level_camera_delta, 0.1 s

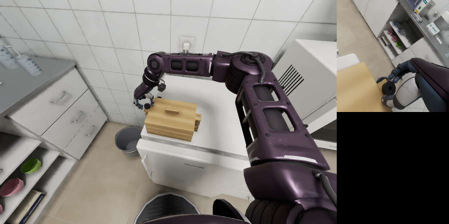R -98 397 373, 15 99 2, -98 16 -14, 34, tips 12 16 104, 20 63 105, 6 62 105, -8 34 55, -18 33 50. Base. Camera 513, 0 77 64, 100 0 0

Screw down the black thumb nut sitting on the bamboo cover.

R500502499500442500492t501504500i500495500m500496500r500500500l500500500 B500500500
